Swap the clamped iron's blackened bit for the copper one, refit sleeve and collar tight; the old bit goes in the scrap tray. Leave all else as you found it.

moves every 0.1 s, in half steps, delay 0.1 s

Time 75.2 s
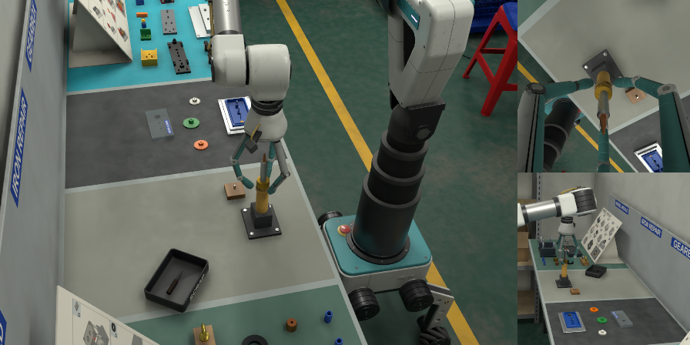C544 R514708460500600500428500570037t500475699i522513699m478513700e497614545

R502498498500352500500e496520501
R504498499500352500500
R504498499500354500500
R504500499500354500500
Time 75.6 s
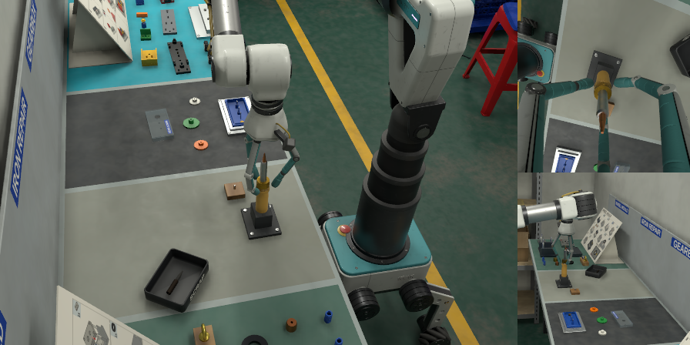C544 R514708460500600500403500477037t500475699i522513699m478513700e496619545

R500500500502358500500t500502500i498499500m503498500
R500498500502386500500t500504500i496498500m505497500
R502498498500420500500t500504500i496498500m505497500
R502498498500458500500t500504500i496498500m505497500
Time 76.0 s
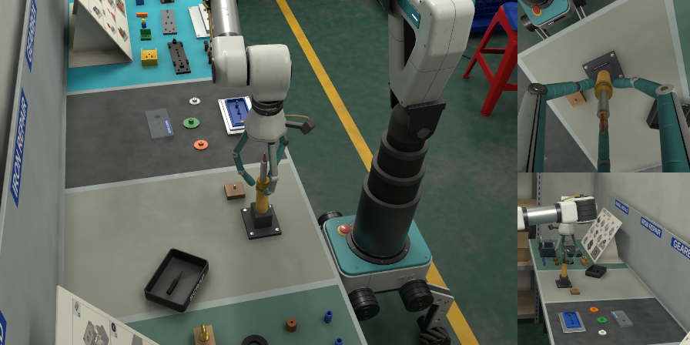C544 R514708460500600500443500418029t500479699i518511699m483510700e495622546

R502498498500482500500t500504500i496498500
Rt500499500i500499500m501499499
Rt500507498i491494497m511494496
Rt500515494i481489492m521488491
R502498498500504500500t500522492i474485488m528484487
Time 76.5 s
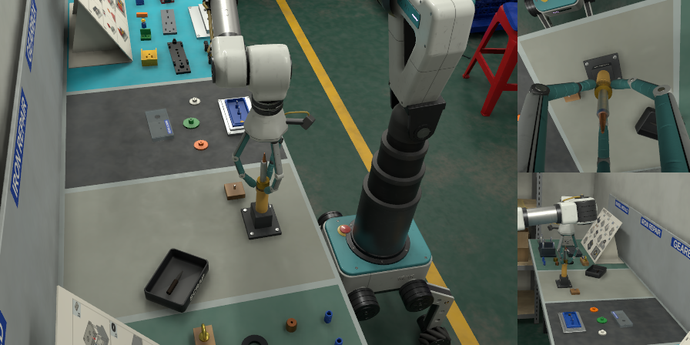C544 R514708460500600500449500414023t500481699i516509699m485509699e495623546

R502498498500528500500m527484488
R502498498500558500500t500515495i480489492m521487491e503486496
R502498498500590500500m520486491
R502498498500614502500i480490492
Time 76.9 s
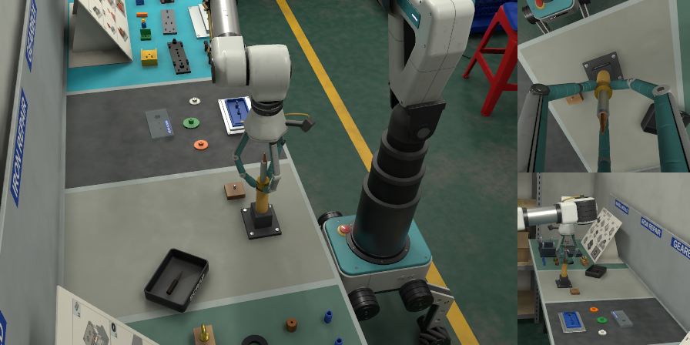C544 R514708460500600500432500427022t500482698i515508699m486509699e496621546

R502498498500628502500
R502498498500632500500
R502498498500632500500
R502498498500634500500
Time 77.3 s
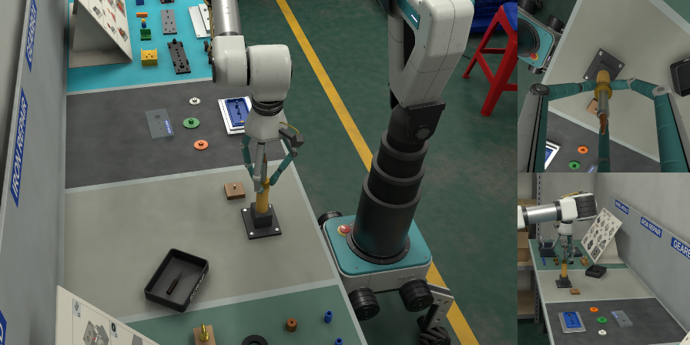C544 R514708460500600500400500494022t500482698i515508699m486509699e496618545

R502498498500634502500m520485491e507476495
R503498496500634502500
R503498496500634502500
R503498496500634500500t500518494i478488491m524484489
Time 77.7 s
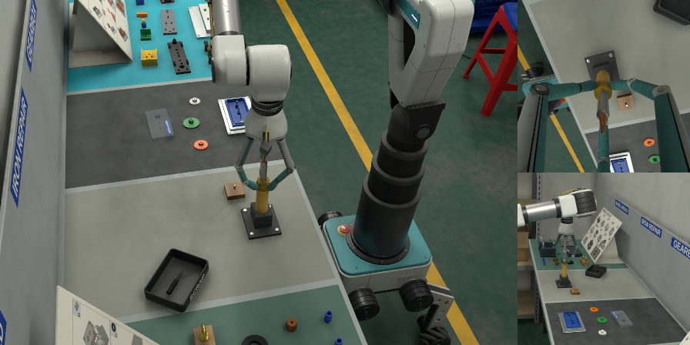C544 R514708460500600500427499568022t500482698i514509698m485508699e498614544

R502498498498634500500t500520493i475486489m528482487
R502498498500634502500t500522492i472484487m530480485e507472497
R502498498500634502500
R501498496500632502500
